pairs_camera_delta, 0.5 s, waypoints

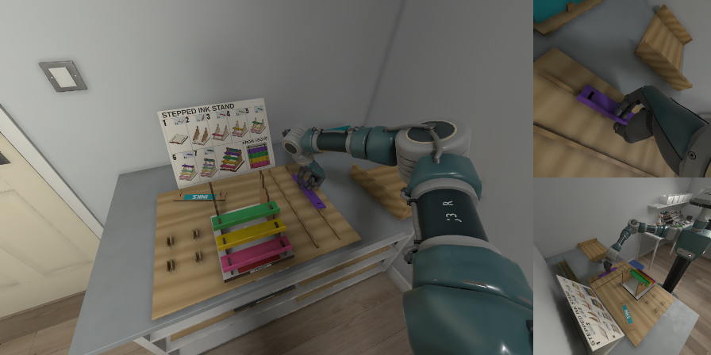R 143 32 760, -20 80 57, 92 -4 38, 12, tips 15 33 124, 24 58 124, 7 61 125, -10 40 66, -21 39 58. Base. Head -21 40. Camera 559, 0 -77 -64

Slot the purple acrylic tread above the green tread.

position x=-13 y=-4 z=-10 rotation rx=+9.2 ry=+16.1 rz=-21.1 grip=+7 thumb thumb_x=+0 thumb_y=-3 thumb_z=+1 index index_x=-1 index_y=+5 index_z=+1 middle middle_x=-1 middle_y=+2 middle_z=+0 ring ring_x=+0 ring_y=+0 ring_z=+1 little little_x=+0 little_y=+0 little_z=+1 | base forward=+0 left=+0 turn_left=+0.0 | head pan=+0.1 tilt=+0.0
